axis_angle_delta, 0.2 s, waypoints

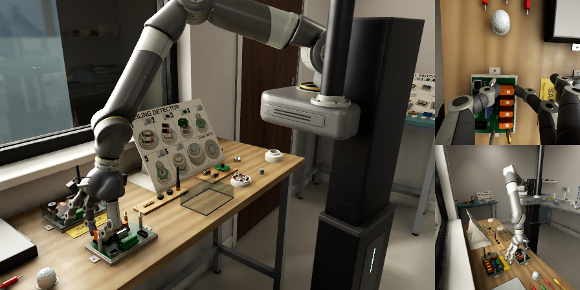R 303 603 53, 1 23 -97, 98 18 5, 22, tips 0 -25 174, 30 94 176, 0 20 176, -30 101 174. Base. Camera -462 858 550, 71 -62 -32, -66 -75 1

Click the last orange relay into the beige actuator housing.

position: 0.0 0.0 -0.8; rotation: -0.28 -0.41 -0.87 0.1; gripper: 0.7; thumb: 0.0 3.3 -1.6; index: 0.0 0.0 0.0; middle: 0.0 -4.6 -2.8; ring: 0.0 0.0 0.0
base: 0.0 0.0 0.0
